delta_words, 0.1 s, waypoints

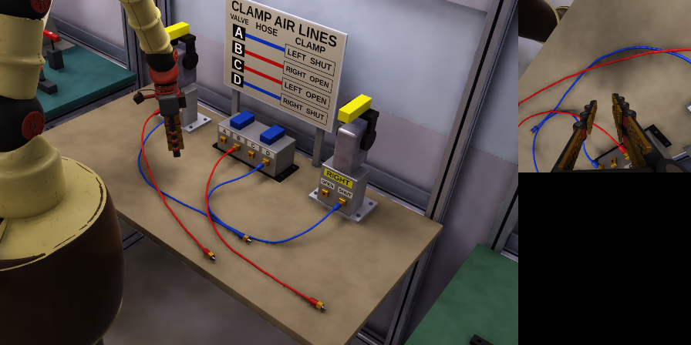R -193 934 1336, 11 99 -9, -17 10 98, 32. Base. Camera 1901, 3 60 80, 100 -5 0

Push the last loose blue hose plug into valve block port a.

R right 42 up 1 near 66 tipaway 3 cw 11 tipleft 1 B500500500
